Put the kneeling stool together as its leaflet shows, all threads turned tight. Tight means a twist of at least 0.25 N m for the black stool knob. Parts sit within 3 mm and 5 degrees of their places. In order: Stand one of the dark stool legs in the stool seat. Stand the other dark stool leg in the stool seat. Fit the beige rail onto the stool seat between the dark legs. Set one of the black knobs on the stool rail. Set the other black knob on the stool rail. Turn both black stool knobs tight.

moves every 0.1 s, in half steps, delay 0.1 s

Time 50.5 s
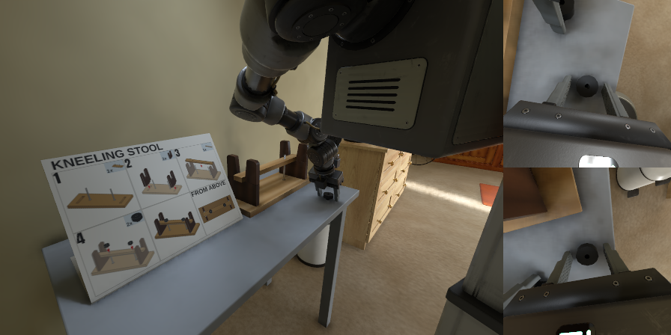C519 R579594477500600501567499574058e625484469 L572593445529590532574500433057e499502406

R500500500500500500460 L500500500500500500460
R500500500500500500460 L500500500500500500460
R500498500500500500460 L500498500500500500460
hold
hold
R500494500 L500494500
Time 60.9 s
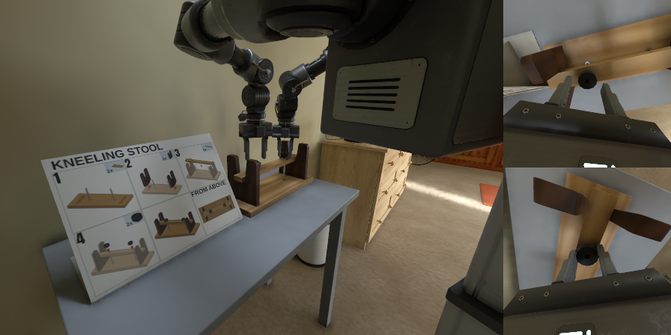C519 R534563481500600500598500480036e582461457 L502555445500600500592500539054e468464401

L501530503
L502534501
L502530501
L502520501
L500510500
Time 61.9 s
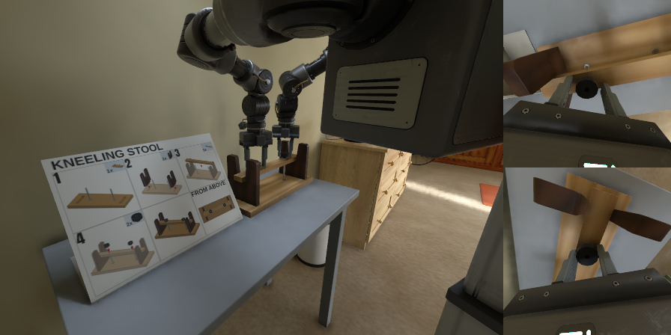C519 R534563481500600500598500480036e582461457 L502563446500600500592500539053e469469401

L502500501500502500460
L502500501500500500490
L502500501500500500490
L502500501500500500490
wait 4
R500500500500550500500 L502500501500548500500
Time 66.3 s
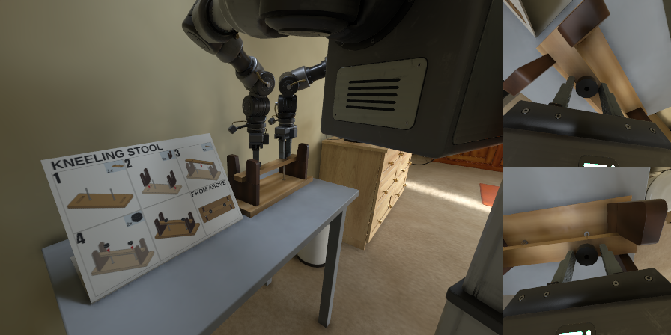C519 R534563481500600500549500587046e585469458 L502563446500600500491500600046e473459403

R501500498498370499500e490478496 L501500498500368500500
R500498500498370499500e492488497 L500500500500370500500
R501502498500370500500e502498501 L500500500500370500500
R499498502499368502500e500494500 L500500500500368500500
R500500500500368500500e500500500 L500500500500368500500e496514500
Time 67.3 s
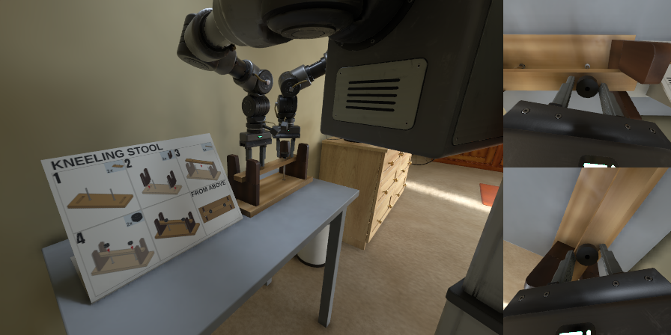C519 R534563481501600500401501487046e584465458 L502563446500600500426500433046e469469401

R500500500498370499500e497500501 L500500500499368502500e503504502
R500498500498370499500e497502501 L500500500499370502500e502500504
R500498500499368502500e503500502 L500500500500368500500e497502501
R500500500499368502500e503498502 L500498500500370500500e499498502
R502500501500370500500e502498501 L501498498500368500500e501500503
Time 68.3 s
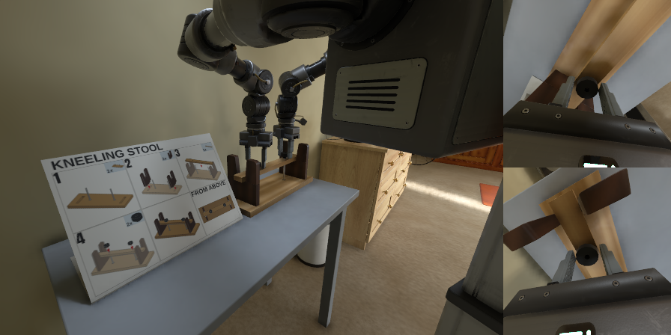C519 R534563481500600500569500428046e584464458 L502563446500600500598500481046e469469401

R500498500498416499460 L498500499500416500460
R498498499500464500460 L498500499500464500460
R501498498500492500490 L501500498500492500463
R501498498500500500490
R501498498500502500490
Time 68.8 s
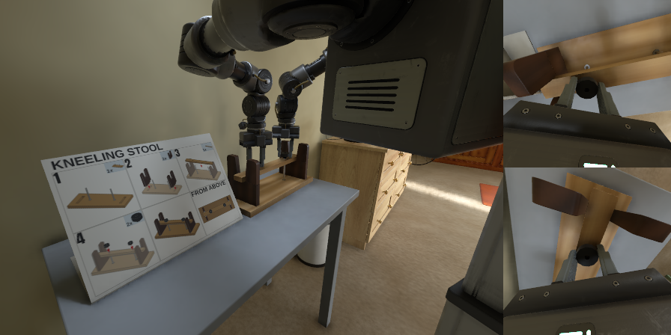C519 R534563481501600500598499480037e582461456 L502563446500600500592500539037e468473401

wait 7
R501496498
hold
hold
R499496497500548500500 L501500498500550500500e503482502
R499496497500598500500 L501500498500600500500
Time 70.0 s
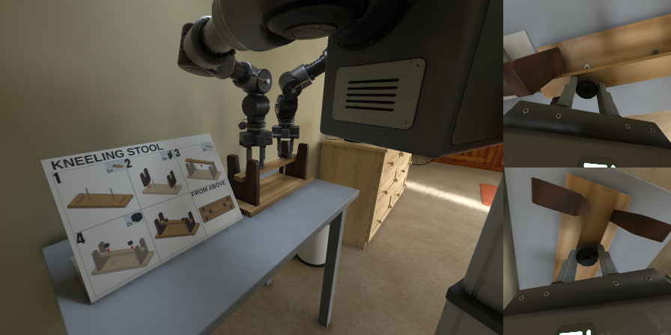C519 R534563481501600500598499479037e582461457 L502563446500600500592500539037e468473401

R499496497500628500500 L501500498500630500500
R499496497500632500500 L501500498500630500500e509470505
R499496497502632501500 L501500498500632500500
R499496497502632501500 L500500500500632500500
R499496497500632500500 L498500499500632500500e513466506
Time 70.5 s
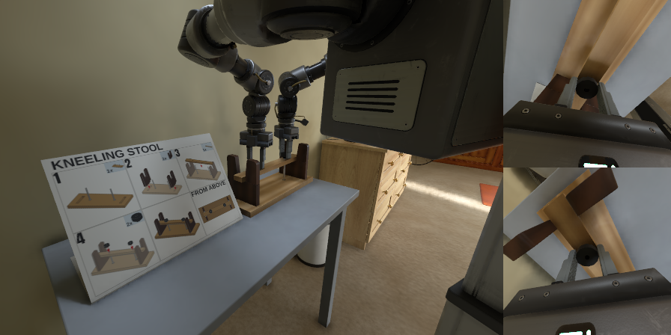C519 R534563481501600500539499408037e585468458 L502563446500600500585500447037e470466402

R498498499500634500500 L498500499500632500500
R498496499500632500500e502514501 L497500501500632500500
R500496500500632500500e503504502 L497500501500632500500
R500496500501632498500e502494501 L497500501500630500500e510482506
R500496500501632498500e500494500 L497500501500630500500e499498502
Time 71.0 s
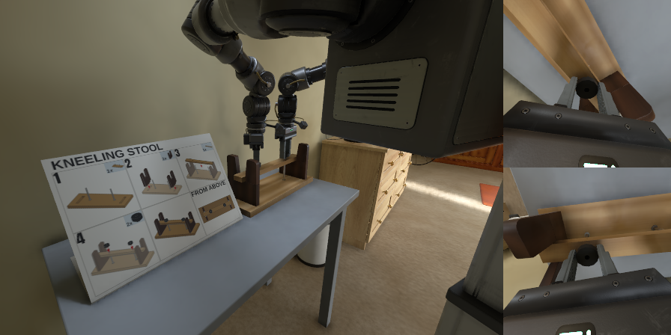C519 R534563481500600499435500424037e586473459 L503563446500600500490500401037e473459403

R500496500501632498500e500496500 L498500503500632500500e499504502
R500496500501630498500e500496500 L498500503500630500500e499500502
R500496500501630498500e498498499 L498500503502630501500e497500501
R500498500501632498500e498498499 L500500504503632499500e499502502
R500498500501632498500e498496499 L500500504501632498500e499498502
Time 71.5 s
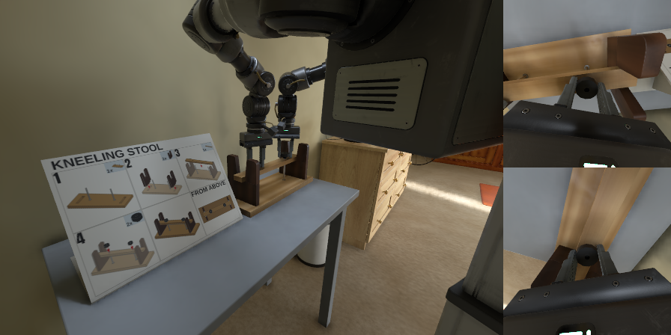C519 R534564481500600500403500524037e586472459 L502563445500600499407500464037e474458403

R502498501501632498500e498498499 L500500504501632498500e503498502
R503498499500634500500e499500502 L501500503501632498500e499500497
R503498499500630500500e500500500 L502500504501630498500e499500497
R503498499500632500500e498496499 L502500504501632498500e499504497
R503498499500632500500e498498499 L502500504501634498500e501504498
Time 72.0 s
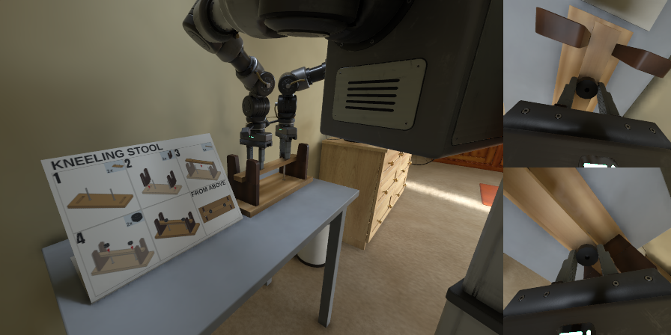C519 R533564481500600500478500598037e586473459 L502563445500600499426500567037e474458404

R503498499500632500500e498498499 L503500502501632498500e501502498
R503498499500632500500e498502499 L503500502501632498500e498502496
R503498499500632500500e499500502 L503500502501632498500
R501496498500624500510 L504500500499624497510
R502496497500584500509 L504500500500582500509
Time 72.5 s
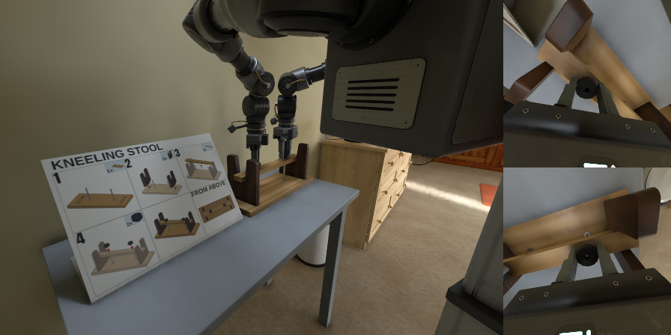C519 R533564481500600500578500563037e586473459 L502563446500600500528500596037e474457404

R501498498 L503500499500536500500
hold
R498500499500492500500 L500500500500492500500
R498500499500450500500 L500500500500450500500
R500500500500404500500e496476500 L500500500500404500500
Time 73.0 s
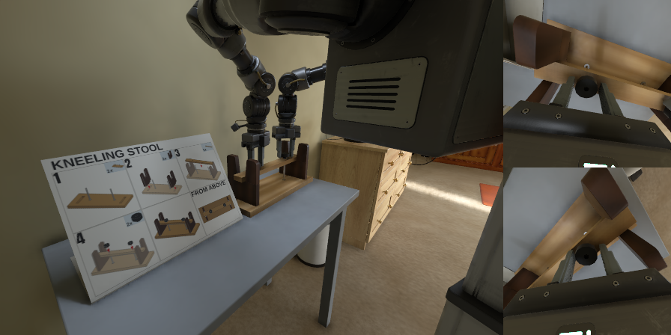C519 R534563481500600500595500532046e586474459 L502563446500600500559500580046e476455404

R500500500500374500500 L500498500500376500500
R501498498500368500500 L500500500500368500500
R501498498498370499500 L500500500500370500500
R500500500500370500500e490466494 L500500500500368500500
R500500500500370500500e491476495 L500500500500368500500
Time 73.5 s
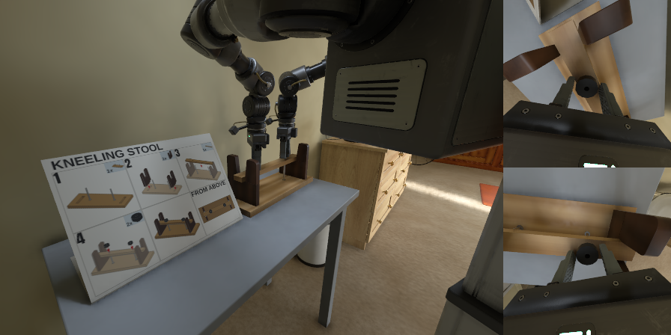C519 R534563481500600500529500596046e585468458 L502564446500600500469500595046e472462403

R500498500500368500500e497490498 L500500500500368500500
R501500498500368500500e502500501 L499502497500370500500
R500500500500368500500e500498500 L500498500499368502500e496520495
R500500500500370500500e498498499 L500500500499370502500e500510500
R500498500498368499500e499498502 L502498501500368500500e506496501
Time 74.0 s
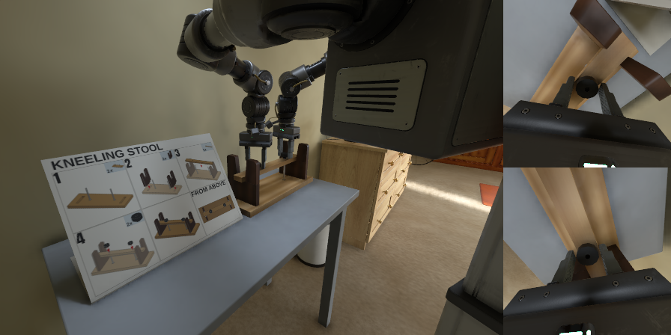C519 R534563481500600500427500569046e584465458 L502564446500600500401501515046e469470401

R501500498500368500500e502502501 L501500498500368500500
R500500500500368500500e500500500 L501500498500368500500e499498497
R500500500500368500500e500498500 L500500500500368500500e500498500
R500500500500370500500e500498500 L500500500500370500500e499498502
R500498500500368500500e502500501 L502498501500368500500e501500503
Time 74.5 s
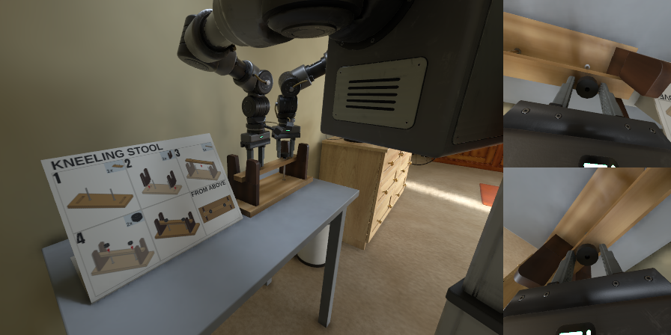C519 R534563481501600500406500466046e584465458 L502564446500600500442500418046e469470401

R502498501498370499500e499502502 L500500500499370502500e502502501
R500500500498368499500e497502501 L500500500499368502500e504498505
R500500500500370500500e502502501 L500500500500368500500e500500500
R500500500499368502500e502498501 L500498500500368500500e499498502
R501500498497368501500e502500504 L501500498500368500500e503500499
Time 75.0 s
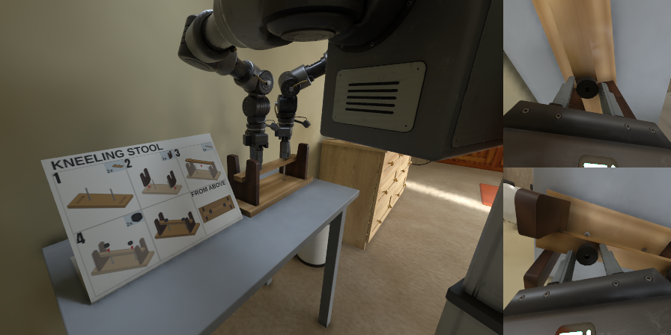C519 R534563481501600500489500401046e584465458 L502563446500600500548500412046e469470402

R500500500500368500500e498498499 L501500498500370500500e498500499
R500498500500368500500e498498499 L500500500500368500500e500496500
R500500500500368500500 L500500500500368500500
R500500500500378500460 L500500500500376500460e497516498
R500500500500418500460 L500500500500418500460
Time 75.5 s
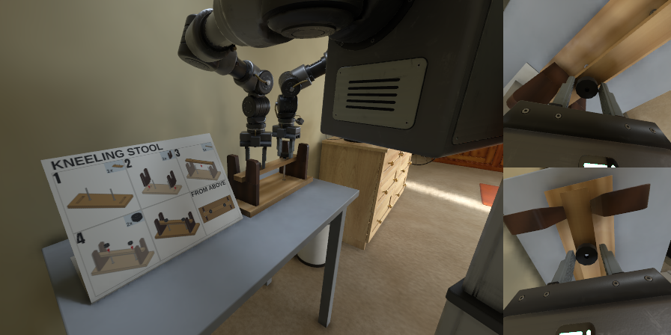C519 R534563481500600500584500446046e583464457 L502563446500600500600500504046e469470402

R500498500500464500460 L500498500500464500460
R501498498498494499463
hold
R501498498500500500500
hold
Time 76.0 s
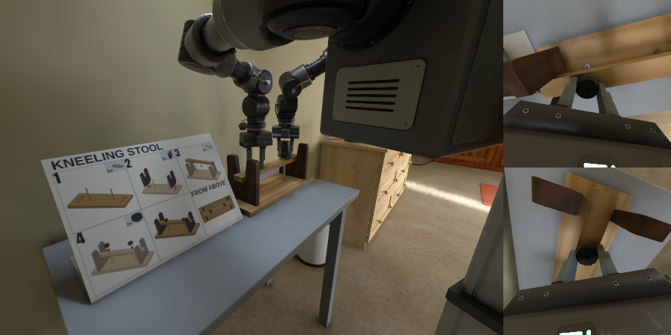C519 R534563481500600500598500479037e582462457 L502564446500600500592500539036e469472401

hold
R501498498500550500500 L502498501501550498500
R501500498500598500500 L502498501501598498500
R501500498500630500500 L502500501500630500500e509468508
R501500498500632500500 L500500500500630500500
R501500498500632500500 L500500500501632498500
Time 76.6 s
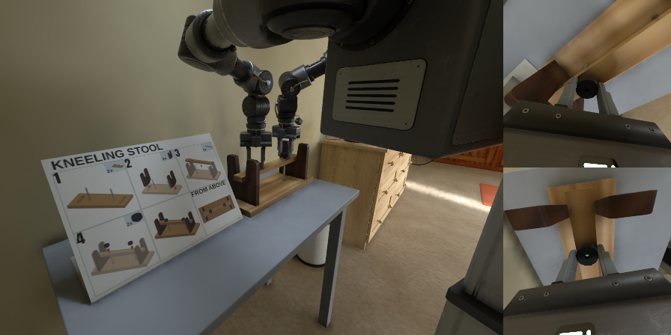C519 R534563481500600500575500434037e584465458 L502564446500600500599500488036e469469402

R501500498500632500500 L500500500501632498500e511464505
R501500498500632500500 L500500500500632500500
R501500498500634500500 L500500500500632500500
R501500498500634500500e502512504 L500498500500632500500
R501500498500632500500e502504501 L500498500500632500500e509482501
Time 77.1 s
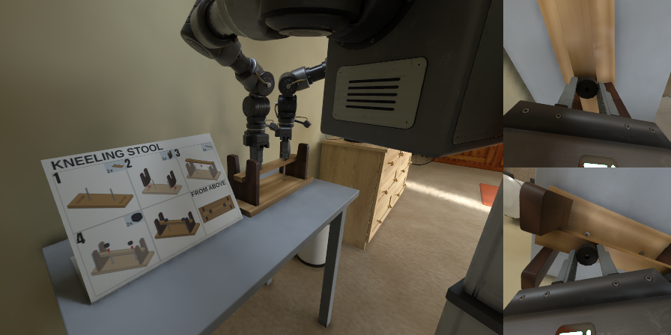C519 R534563481500600500474500403037e586472459 L502564446500600500534500406036e473461403

R500500500501632498500e498498499 L499498502500632500500e502496504
R500500500501632498500e498498499 L499498502500632500500e501500503
R500500500501632498500e498496499 L499498502500632500500e502498504
R500500500501632498500e498500499 L499498502500632500500e501500503
R500500500501634498500e498500496 L501498503500632500500
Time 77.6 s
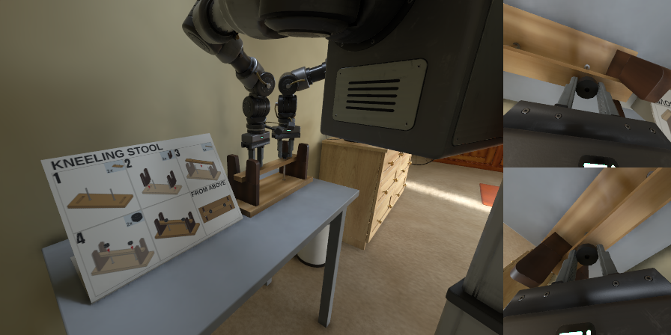C519 R534564481500600500402500480037e586472459 L502564446500600500431500428036e474459404

R501500498501632498500e498500499 L501498503500632500500e502498501
R501500498501634498500e498500499 L501498503500634500500e497502501
R501500498500632500500e498500499 L501498503500632500500e498504496
R501500498500632500500e498502499 L501498503500630500500e503498499
R501500498500632500500e497502498 L501500503500632500500e501504498
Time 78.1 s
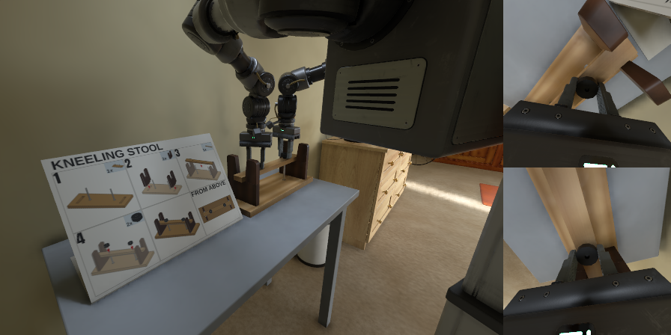C519 R534564481500600500438500579037e586472459 L502564446500600500404500529036e474459404

R501500498500632500500e498498499 L501500503500632500500e498504499
R501500498500632500500e498498499 L502500501500632500500e504498500
R501500498500632500500e500500500 L502500501500632500500e500502500
R501500498500632500500e500500500 L502500501500632500500
R501500498500630500500e499502502 L502498501500632500500
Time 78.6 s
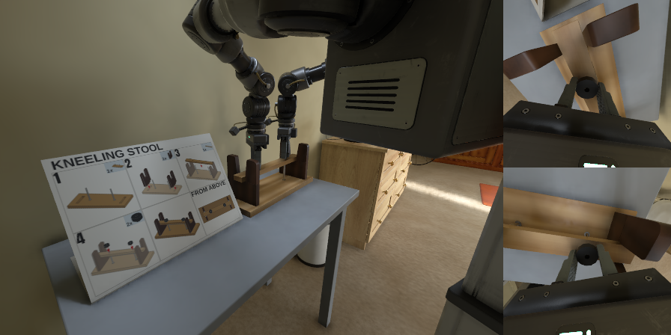C519 R534564481500600500544500590037e586472459 L502564446500600500484500599036e474459404

R501500498500624500510 L502498501500624500510
R501498498500584500500 L502498501500584500500
R501498498500538500500
L502498501500508500500
R500500500500492500500 L499500497500492500500
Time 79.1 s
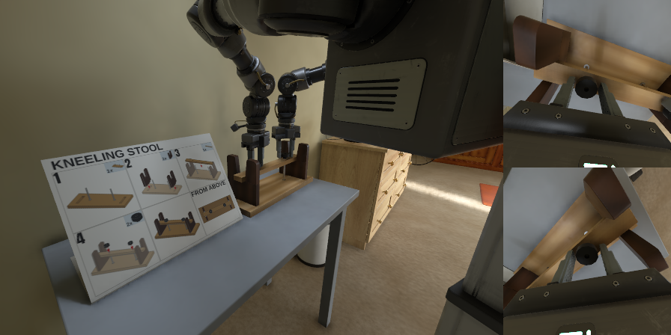C519 R534563481500600500595500531046e586474459 L502564446500600500560500580046e477454404

R500500500500450500500 L498502499498450499500
R500500500500404500500 L498502499498404499500
R498500499500376500500e492470497 L500500500500376500500
R498500499500370500500 L500498500500370500500
R500498500500368500500 L501500498500368500500
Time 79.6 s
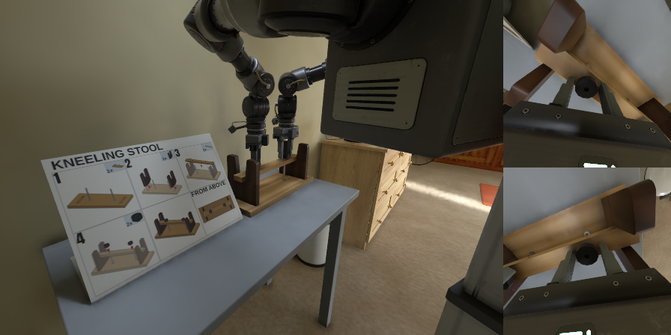C519 R534564481500600500567500574047e586471459 L502564446501600500513500599046e474458404

R500500500500370500500 L501500498499370502500
R500500500500368500500 L500500500499368502500
R500500500500368500500e495484497 L500500500500368500500
R503498499498368499500e499498502 L500500500500368500500
R501498498498368499500e501504503 L500500500500368500500
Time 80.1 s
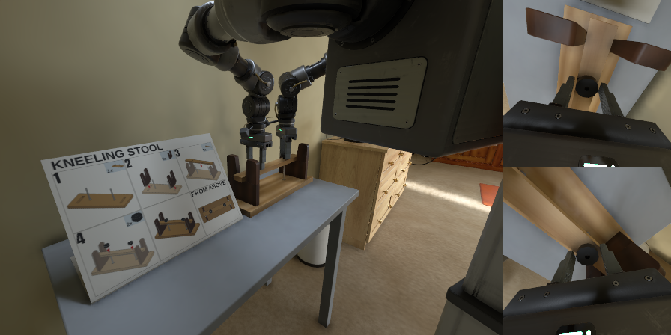C519 R534564481500600500464500593047e584465458 L502564446500600500417500556046e470466402

R500498500500370500500e502500501 L500500500499370502500e500514500
R502500501500370500500e500496500 L500500500499370502500e502506501
R502500501499370502500e502498501 L502498501500370500500e499496502
R500500500499368502500e502500501 L501500498500368500500e497500501
R498500499500368500500e500498500 L499500497500368500500e500498500
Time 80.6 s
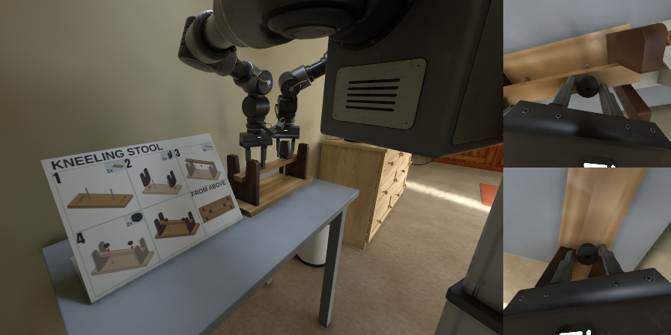C519 R534564481501600500400501510047e584465458 L502564446500600500413500451046e469470401

R500500500500368500500e498498499 L500500500500368500500e501496503
R500500500500368500500e500502500 L500500500500368500500e499502502
R502498501500368500500e502500501 L500500500500368500500e499500502
R500500500500368500500e500500500 L501500498500368500500e499506502
R500500500500370500500e500500500 L500500500500370500500e501498503
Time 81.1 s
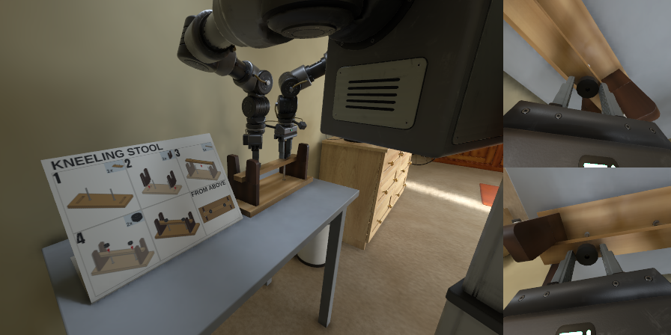C519 R534564481500600500448500415047e584465458 L502564446500600500506500400046e469470401

R498500499498368499500e497498501 L500500500498368499500e505500503
R500498500498368499500e498498499 L500500500498368499500e504498500
R500500500500368500500e500496500 L503500499500368500500e502500501
R502500501499370502500 L501498498500370500500e497504501
R500500500500368500500 L500498500500368500500
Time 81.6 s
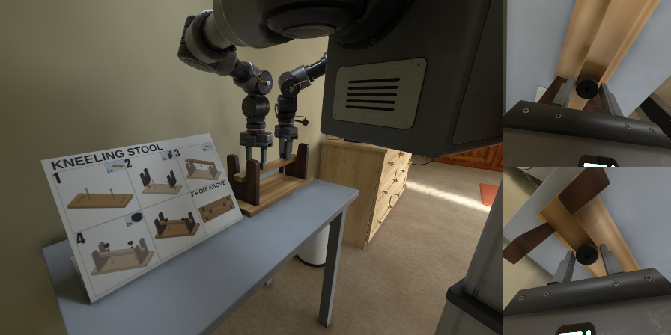C519 R534564481501600500552500415047e584465458 L502564446500600500592500460046e469470401

R500498500500376500460 L500498500500376500460
R499500497500418500460 L498502499500418500460
R501500498498466499460 L498502499500464500460
R500500500500494500460 L502500501500492500490
R502498501500500500490 L500500500500500500490
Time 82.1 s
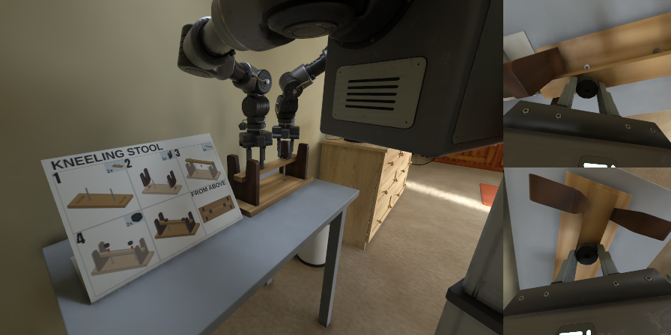C519 R534564481500600500598500479037e582460456 L502564446500600500592500539037e468474401

R502498501500500500490 L500500500500502500490
R502498501500500500490
hold
hold
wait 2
R502500501500550500500 L501500498500550500500e504480505
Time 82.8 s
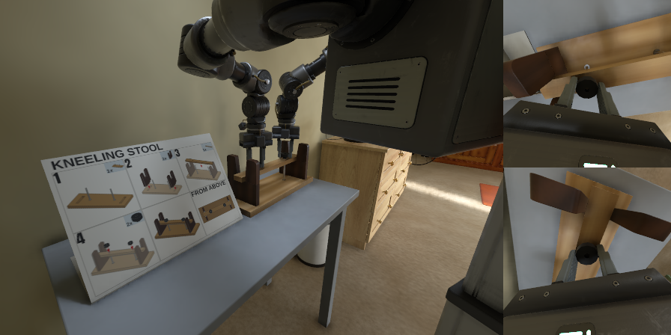C519 R534564481500600500598500479036e582460456 L502564446500600500592500539037e468474401

R502500501500598500500 L501500498500598500500
R502500501500628500500 L500502500500628500500
R502500501500632500500 L500502500500632500500
R502500501500632500500 L500502500500630500500e510470506
R502500501500632500500 L500502500500630500500
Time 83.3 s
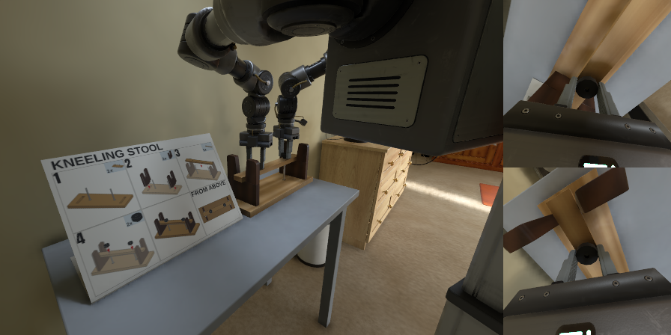C519 R533564481500600500549500413036e583465458 L502564446500600500590500456037e469469402

R503500499501632498500 L500502500500630500500
R503500499501632498500 L500502500500632500500e513464506
R503500499501632498500 L500500500500632500500
R504500498500632500500e507514504 L499500502502634501500
R502500497500632500500e503502502 L499500502502632501500e510484504
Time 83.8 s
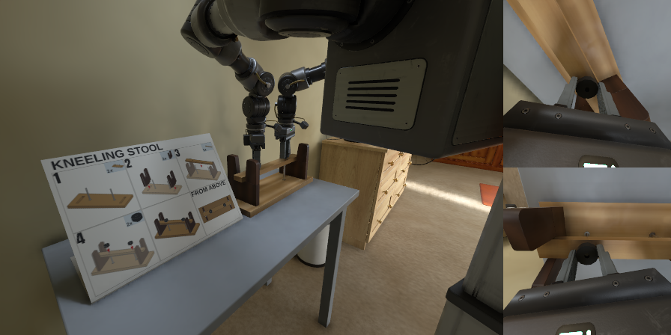C519 R533564481500600500443500418036e585472459 L502564446501600499501499400037e473461403

R502500497500630500500e499498502 L499500502502630501500e501500498
R502500497501632498500e498500499 L499500502502632501500
R502500497501632498500e498498499 L499500502501632498500e502498501
R500500496500632500500e496498500 L499500502501632498500e498502496
R500500496498632499500e497500498 L501500503501632498500e497506498
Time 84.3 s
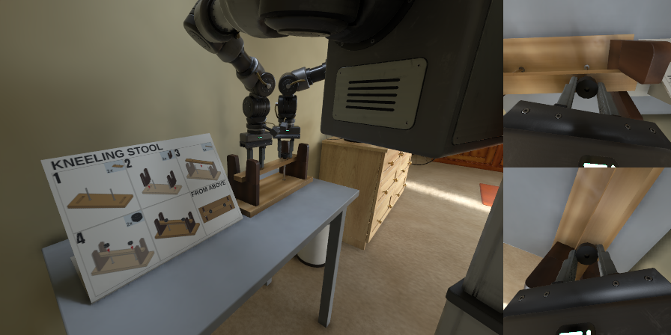C519 R534564481500600500401500513036e586473459 L502564445500600499411500454037e474458404

R499500497500632500500e501502498 L501500503503632499500e497504498
R499500497500632500500e497500498 L501500503501632498500e499504497
R499500497500630500500e497498498 L501500503501630498500e501502498
R499500497500630500500e497500498 L501500503501632498500e499500497
R498500499500632500500e494502499 L501500503501634498500e501502498
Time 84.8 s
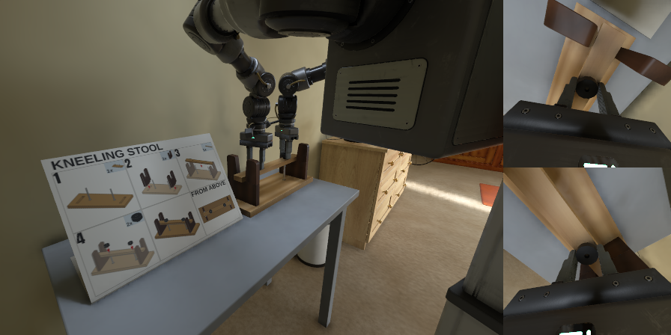C519 R534564481500600500467500594036e586473459 L502564446499600500419500559037e474459404

R498500499500634500500e498500499 L502500504499634497500e500500500
R498500499500634500500e498500499 L503500502499632497500e500500500
R498500499500632500500e498498499 L502500501499632497500e498504499
R497500501500630500500 L502500501500630500500
R499500502500622500510e500512500 L502500501500622500510
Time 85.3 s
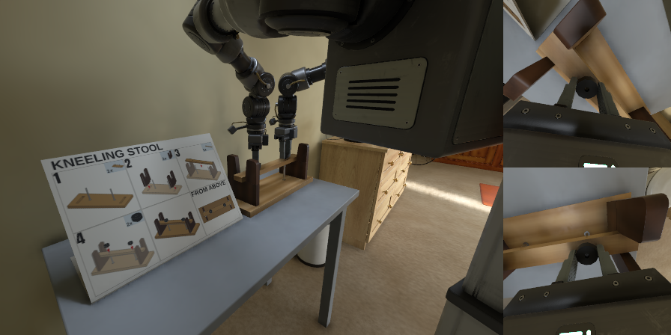C519 R534564481500600500570500571036e586473459 L502564446500600500517500599037e474459404

R499500502500582500500 L502500501500582500509
R500500500500536500500
L500500500500508500500
R500498500500492500500 L500500500500492500500
R500498500500450500500 L501500498500452500500
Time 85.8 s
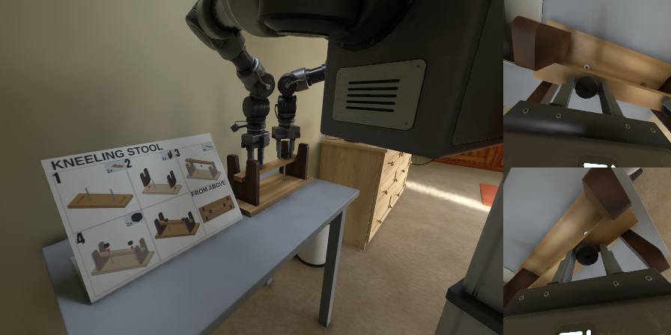C519 R534564481500600499595500531046e586474459 L502564446500600500560500580046e476456404

R500500500500404500500 L500500500500404500500
R500500500500376500500 L500500500500376500500
R498500499500370500500 L498500499500370500500
R500498500500370500500e492466497 L500500500500368500500
R501500498500370500500 L501500498500368500500
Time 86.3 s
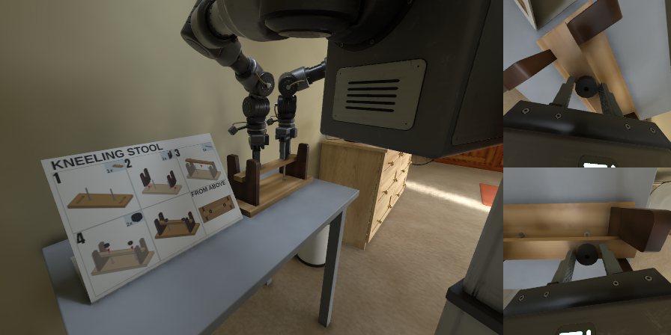C519 R533564481501600500539500592046e585471458 L502564446500600500480500598046e473461403

R500498500499368502500 L501500498500370500500
R500500500499370502500e498484499 L500500500500370500500
R500500500500368500500e497490498 L500500500500368500500
R500500500500368500500e498498499 L500500500500368500500e495514497
R500500500500368500500e500502500 L500500500500368500500e498504499
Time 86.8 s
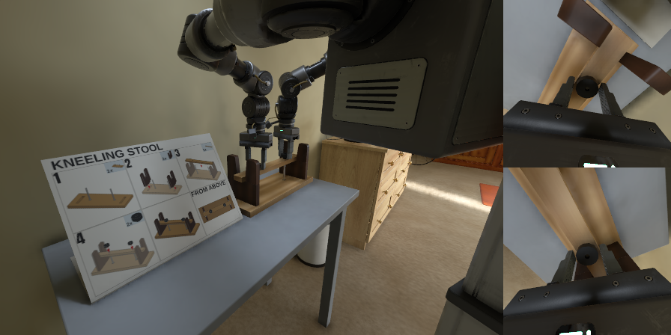C519 R534564481500600500436500576046e584465458 L502564446501600500403500526046e469469402

R503500499500368500500e503506499 L500500500500368500500e499498502
R503500499500370500500e502502501 L503500499499368502500e504500500
R500498500500368500500e500500500 L500500500499368502500e503500499
R500498500500368500500e500500500 L500500500500368500500e499498502
R500498500500368500500e500500500 L500500500500370500500e498500499
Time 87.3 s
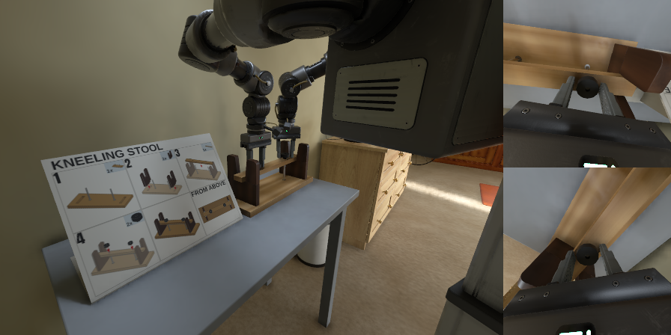C519 R534564481501600500403500476046e584465458 L502564446500600500434500425046e469470402

R500500500500368500500e500500500 L500498500500368500500e500496500
R500500500499368502500e500496500 L501500498500368500500e497502501
R500500500497368501500e498498499 L500500500500368500500e500500500
R500500500498370499500e497502501 L501500498498370499500e502502501
R500500500500368500500e498502499 L500498500500368500500e498500499
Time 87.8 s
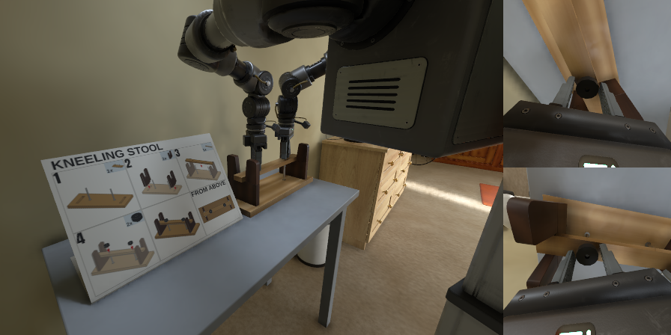C519 R534564481500600499478499402046e584465458 L502564446500600500537500407046e469470401

R500500500500368500500e500498500 L500498500500368500500e502500501
R500500500500368500500e502500501 L500500500500368500500e503502499
R500500500500368500500 L500500500500368500500e501500503
R500500500500368500500 L500500500500368500500
R500498500500376500460 L500500500500376500460e497516498
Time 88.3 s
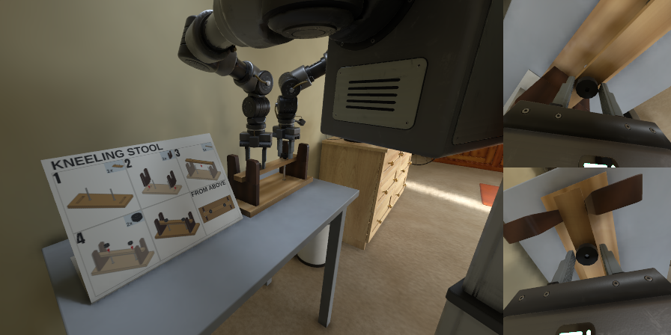C519 R534564481501600500577500437046e583465457 L502564446500600500600500492046e469470402

R499498497498418499460 L501500498500416500460
R501498498498464499460 L500500500500464500460
R501500498499494502490 L501500498500494500461
R501500498500500500490
R501500498500502500490
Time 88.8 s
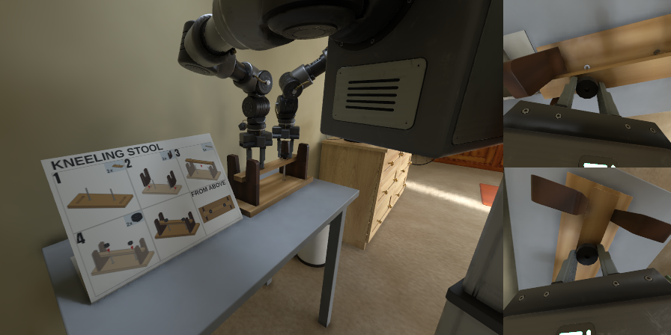C519 R534564481500600500598500480037e582460456 L502564446500600500592500539037e468472401

hold
hold
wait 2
R500500500500548500500 L501500498500548500500
R501500498500596500500 L501500498500598500500
R501500498500626500500 L501500498500628500500e506472506
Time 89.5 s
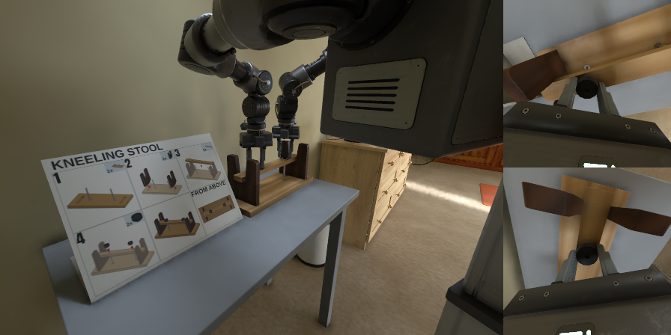C519 R534564481501600500592500462037e582461456 L502564446500600500598500522037e469472401

R501500498500630500500 L501500498500630500500
R501500498500630500500 L500500500500630500500e510468506
R500500500500632500500 L500500500500630500500
R500500500500630500500 L500500500500630500500e515464507
R500500500502628501500 L498500499500626500500
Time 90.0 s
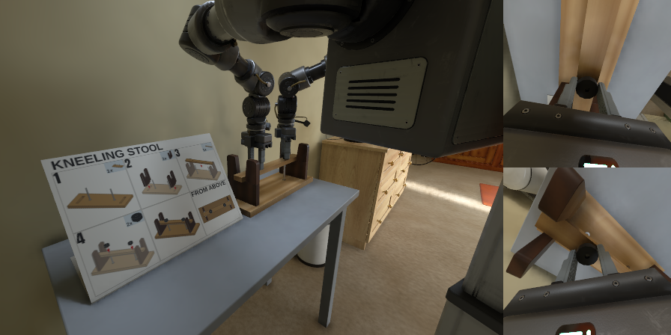C519 R534564481501600500508499400037e585468458 L502564446500600500564500423037e471465402

R501500498502608501500 L498500499500608500500
R501500498500592500500e505514503 L497500501500592500500
R501500498500578500500 L497500501500578500500
R501500498500574500500e500496500 L497500501500576500500e503496499
R501500498500576500500 L499500502500576500500
